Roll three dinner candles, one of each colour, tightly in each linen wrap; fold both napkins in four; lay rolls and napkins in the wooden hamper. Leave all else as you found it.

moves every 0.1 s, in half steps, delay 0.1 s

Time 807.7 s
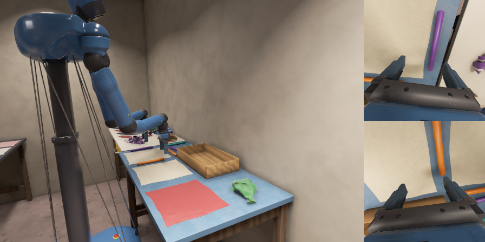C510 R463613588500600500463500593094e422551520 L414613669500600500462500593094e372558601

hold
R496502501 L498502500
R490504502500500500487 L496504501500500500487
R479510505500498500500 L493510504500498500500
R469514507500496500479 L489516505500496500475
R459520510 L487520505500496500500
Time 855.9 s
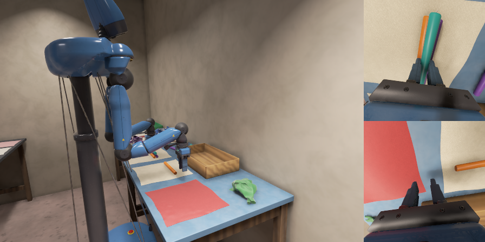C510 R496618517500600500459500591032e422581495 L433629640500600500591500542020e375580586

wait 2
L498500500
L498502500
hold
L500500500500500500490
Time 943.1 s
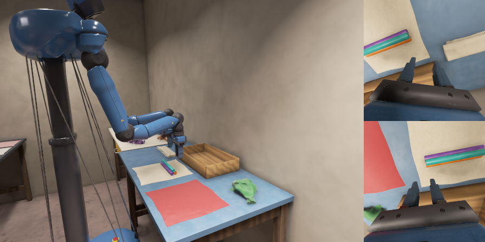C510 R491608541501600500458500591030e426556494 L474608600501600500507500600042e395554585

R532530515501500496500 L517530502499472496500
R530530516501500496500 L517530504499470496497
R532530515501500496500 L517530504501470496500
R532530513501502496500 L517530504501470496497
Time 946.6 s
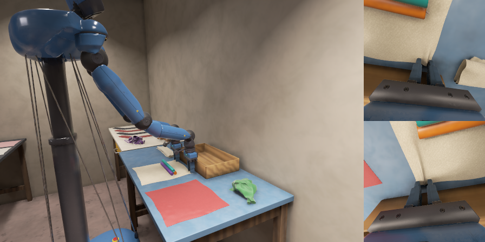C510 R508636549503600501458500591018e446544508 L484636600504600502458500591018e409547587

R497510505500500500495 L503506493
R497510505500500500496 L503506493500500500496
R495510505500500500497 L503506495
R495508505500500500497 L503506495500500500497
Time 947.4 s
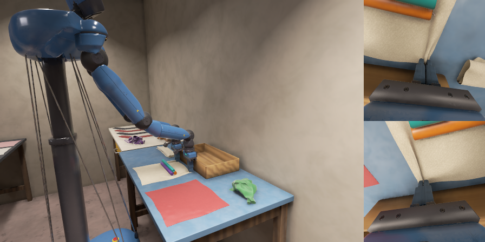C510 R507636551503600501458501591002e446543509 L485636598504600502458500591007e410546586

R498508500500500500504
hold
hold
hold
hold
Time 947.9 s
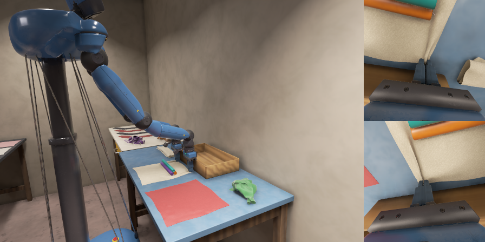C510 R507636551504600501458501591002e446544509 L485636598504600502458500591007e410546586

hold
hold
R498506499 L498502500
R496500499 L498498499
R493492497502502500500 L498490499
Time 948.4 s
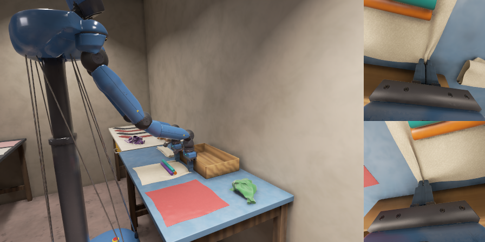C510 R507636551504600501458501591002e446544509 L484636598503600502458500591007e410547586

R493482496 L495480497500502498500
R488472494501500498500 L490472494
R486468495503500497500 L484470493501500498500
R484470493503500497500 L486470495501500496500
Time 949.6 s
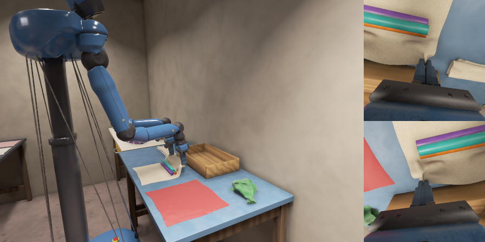C510 R497621547514599506459500591002e426555496 L475621594514599505459501591007e389556582

R474490487504500491500 L475492489504500491500
R473492488504500489500 L475492489504500489500
R473494488506500488500 L475494489506500488500
R473498488506500488500 L473498488506500488500
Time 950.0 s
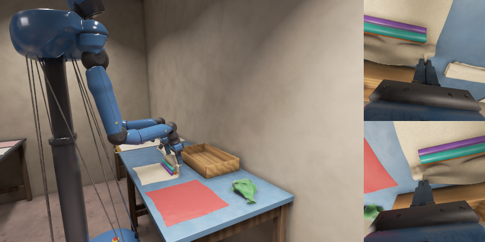C510 R491618544522597509459501591002e417558489 L470619591522597508459501591007e379558580

R473500488505500486500 L474500487505500486500
R473504488505500486500 L474502487505500486500
R474506487505500486500 L477504489507500486500
R476508487507500484500 L477506491507500484500
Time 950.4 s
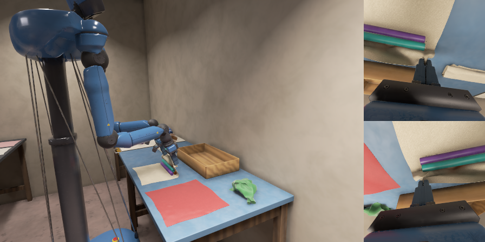C510 R485619541531594513459501591002e408559482 L464619589531594512459501591007e367559579

R477508489507500484500 L477508491506502482500
R477510491507500484500 L479510490506502482500
R479514490507500484500 L482512492507500484500
R484516491507500484500 L486512493507500486500
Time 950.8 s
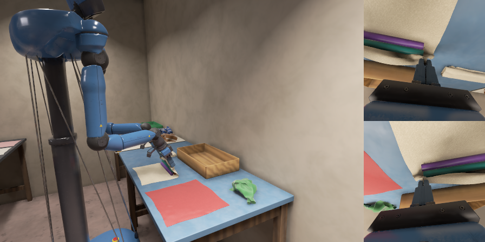C510 R480621539542589517459502591002e400559474 L459621587543589517460502592007e356559579

R488514494505500486500 L488512494505500486500
R491510496504500491500 L493510496502500491500
R493508497503500495500 L495506497501500496500
L498504499
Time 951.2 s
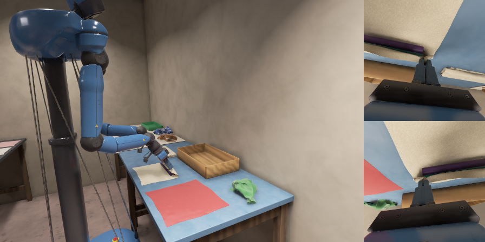C510 R477623538550584520459502591002e395558469 L457623585550584520460502592007e350558580

hold
hold
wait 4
L501500498
hold
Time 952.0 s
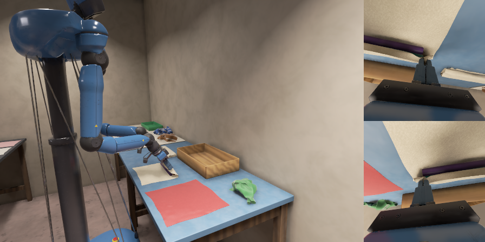C510 R477624538550584521459502591002e395558468 L457624585550584520460502592007e349558580

hold
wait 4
L498500500
R500502500 L496502501501498498500
R500504498 L496504501
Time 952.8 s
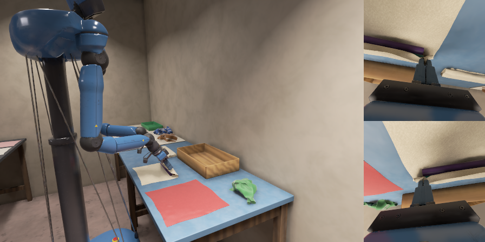C510 R477624538550584521459502591002e395558468 L457624585550584520460502591007e349558580

R498502499
L498500500
R500500500
L500500500
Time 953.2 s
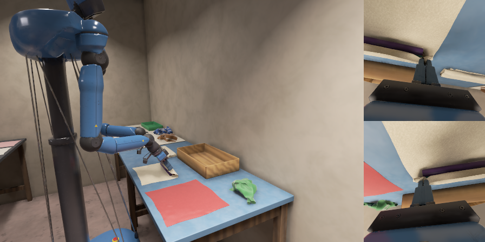C510 R477624538550584521459502591002e394558468 L456624585551584521459502591007e349558580

hold
hold
R500500500500498498510 L500498500500500500503
R500500500500498498507
R498500500500500500500 L500500500
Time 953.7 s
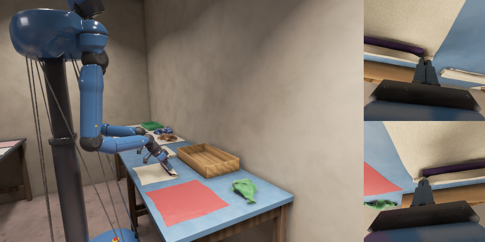C510 R477625538551584521459502591002e394558468 L456624585551584521459502591007e349558580

hold
hold
hold
R502498500500500500508 L500500500500500500508
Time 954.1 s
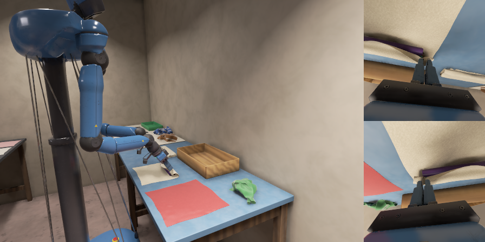C510 R477625538551584521459502591008e394558468 L456624585551584521459502591009e349558580

R501498498 L499500502
R501500496 L497498505
R501500494 L497498505
R503500493 L497500505
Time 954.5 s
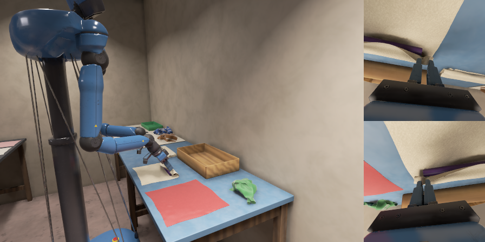C510 R477625537551584521459502591008e394558468 L456624586551584521459502591017e348558580

hold
R501500498 L499500502
hold
hold
hold
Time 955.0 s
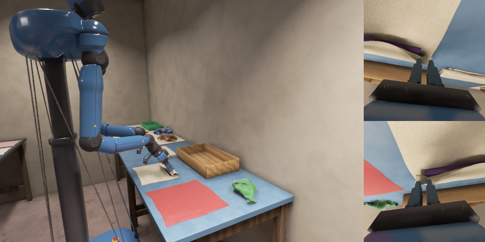C510 R478625536551584521459502591016e394558468 L456624587551584521459502591017e348558580

hold
R498500499499500502500 L498500499500500502500
R495500497497500505500 L496502499499500504500
R491502496496500507500 L491502498496500507500
R486502493496500511500 L486502495494500512500
R484502491495500514500 L482502494495500514500
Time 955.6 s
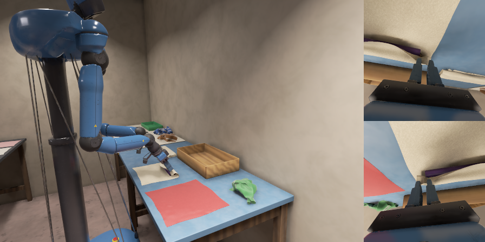C510 R477625536548586519459503591016e394558468 L455625586548586520459502591017e348558579

R483500490493502514505 L481500496495500515504
R484496491493502516500 L483496496493500516500
R486494491493500516510 L485492495493500516508
R486492493493500516500 L485490495493500516500
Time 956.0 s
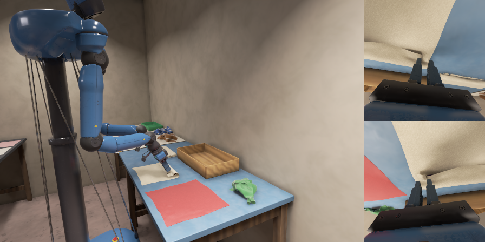C510 R473625534538591515459502591016e395558469 L450625585538591516459502591017e349558579

R486490493493500516512 L486490495493500516504
R488490494493500516500 L486490495493500516500
R491490496495500514500 L489492496495500514500
R493494496496500509500 L493494497496500509500
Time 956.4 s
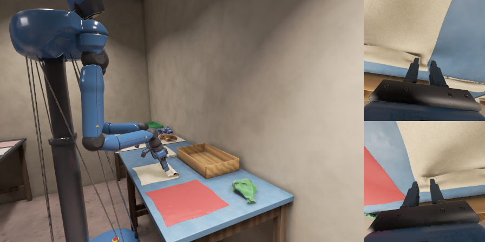C510 R470623532527596511459501591030e396559471 L447623584527596511459501591030e352559579

R495496497497500505500 L496496499
R498498499499500502500 L496498499499500502500
hold
hold
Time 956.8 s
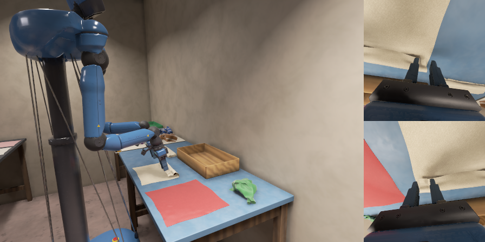C510 R469622532523597509459501591030e397559472 L446622584523597509459501591030e353559579

hold
R493500497500500502500 L493502497500498502500
R484502493499500504500 L484502493
R470506486497500505500 L468504487497500505500
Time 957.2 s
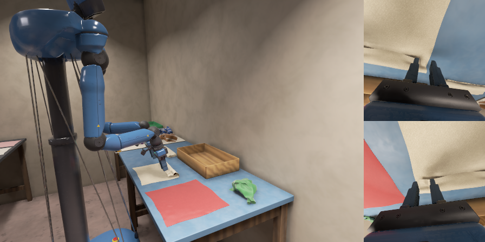C510 R468622531521597509459501591030e397559472 L445622583522597509458501591030e353559579

R458508479496500507500 L455508482496500509500
R447510473496500509500 L445510476496500511500
R442512472496500511500 L438512473496500511500
R440512471497500513500 L434512472494500512500
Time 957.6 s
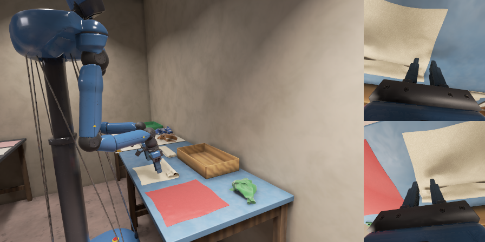C510 R458624526516599506459501591030e393558468 L435624579515599507458500591030e347558579

R438512471495500514500 L436512474494500512500
R438512471494500512500 L436512474494500512500
R440512471494500512500 L434512474494498512500
R447510473496500511500 L441510475496498511500
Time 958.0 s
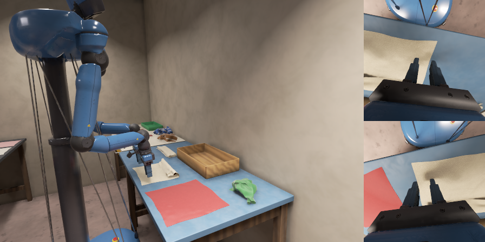C510 R446626521508600503459501591030e388556461 L422626574508600504458500591030e339556582

R456508477498500511500 L452510478496500509500
R468506485497502507500 L466508485496500507500
R480504492499500504500 L479504490497500505500
R491502496499500502500
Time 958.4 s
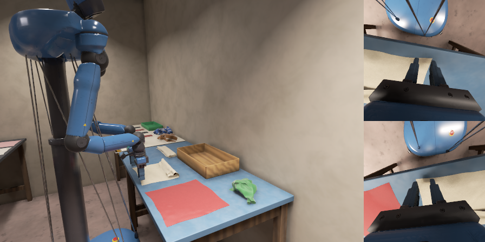C510 R436628516501600500459500591030e385554456 L411628569501600501457500590030e334554585

L498500499
hold
hold
R500506500 L500506500
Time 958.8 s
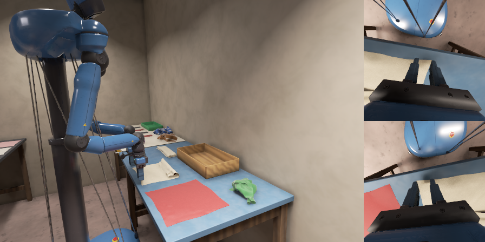C510 R435628516500600500459500591030e385554455 L410629569500600500457500590030e333554585

R500514500 L502512500
R500522500500502500500 L504522499500498500500
R500528502 L504528499
R500524502 L502524500
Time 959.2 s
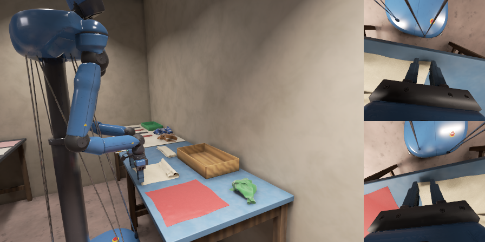C510 R435632515500600500460500592030e385555456 L411632569500600500456500590030e334554585

R500516502502502500500 L502514500
R500506500 L500506500
L500502500
hold
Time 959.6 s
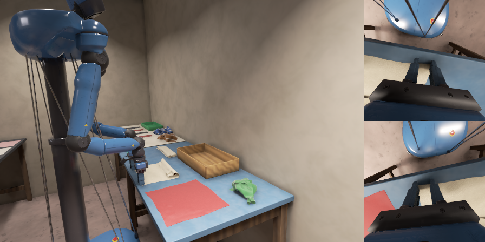C510 R435635516500600500461500592030e386555457 L411635569500600500457500590030e336555585

R500500500
hold
R500504500 L500502500
R500506500 L500504500
R500506500 L500504500
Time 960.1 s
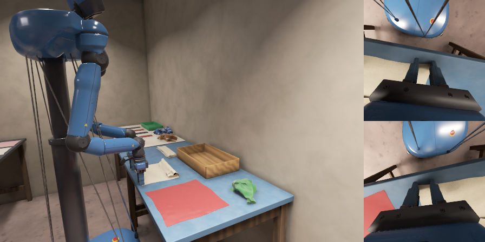C510 R435636516500600500461500592030e386555457 L411635569500600500457500590030e336555585

R500510500500500500495 L500504500500498500495
R499510502 L501504498
R499508504500500502494 L501504496499500502494
R497508505 L503504495499500502495
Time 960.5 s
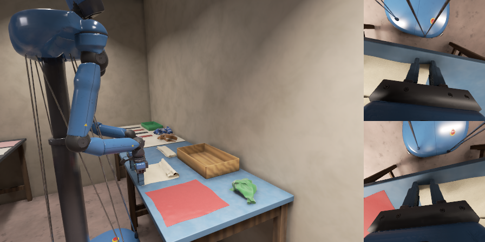C510 R435636516501600500461500592030e386555457 L411636568501600500456500590025e336555585

R497506507 L503504495
R495506505500498502494 L501504496500500500495
R495506505 L501504496
R495508505500500502494 L501504496500500502495
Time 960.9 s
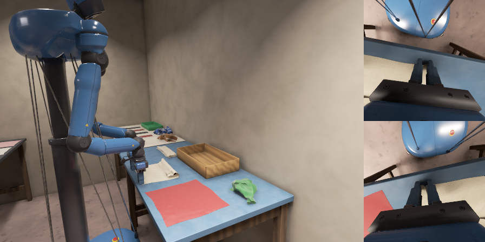C510 R435636517500600500461500592018e387555457 L412636567500600500456500590015e337555585

R497508505 L501504494
R497508505500500502496 L501504494500502500497
R495508505 L501504496
R495508505500500500497 L501504496498500500497
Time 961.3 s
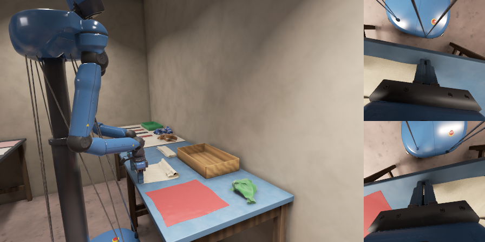C510 R434636518500600501461500592008e388555457 L412636566500600500456500590004e338555585

R495508505 L501504496
R497508503499500502497 L501504498500500502500
hold
R498506499500500502500
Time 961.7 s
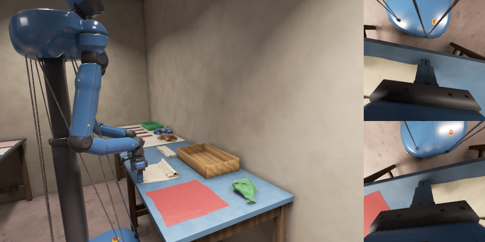C510 R434636519501600500461500592002e389555457 L412636565500600500456500590002e338556585

R498506499500500502504 L500506498500500500504
hold
hold
hold
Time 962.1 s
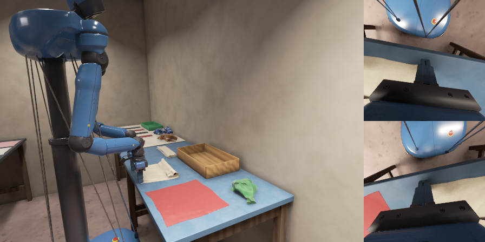C510 R434636519500600500461500592002e388555457 L413636565500600501456499590002e338556586

hold
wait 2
R500502500 L500500502
R502496500 L500494502
R504484501500498500500 L504482501498502500500
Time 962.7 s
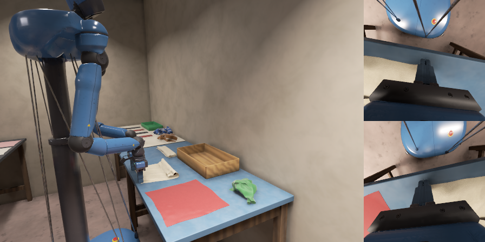C510 R434636519500600500461500592002e388556457 L413635565500600500456500590002e338556586

R507470503500496500500 L507470503
R509462504 L507462504500502500500
R512460506500498500500 L510460506500502502500
R514460507 L514460507
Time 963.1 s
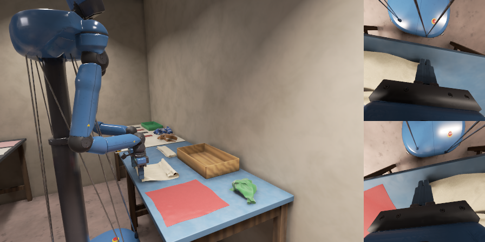C510 R436629520500600500459500591002e388556457 L414629566500600500458500591002e338556585

R516460507 L518460508500502500500
R518460508 L518460508
R521462510 L521462510
R523464511500500498500 L523464511
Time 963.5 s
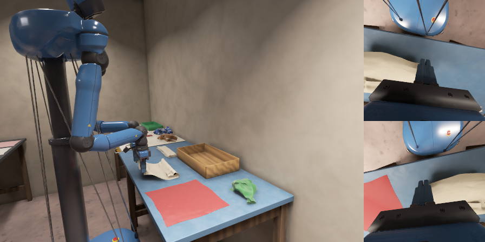C510 R439620522500600500459500591002e389556459 L418620568500600500459500591002e339556583

R523466511 L523464511501500498500
R526466513501498498500 L525464511501500496500
R527468512501500496500 L527468512501500496500
R530468514501500496500 L530470514
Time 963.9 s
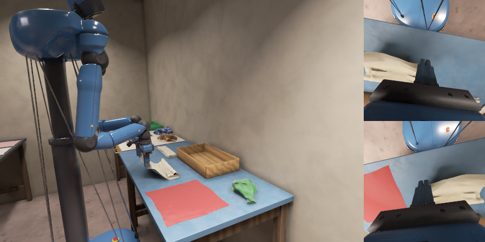C510 R445612524501600501458500591002e391557463 L423612570502600500459501591002e343557582

R532470513501500496500 L532470515503500497500
R534474515501500496500 L535474517503500495500
R535476517501500496500 L537476516
R535478517 L535478517501500498500
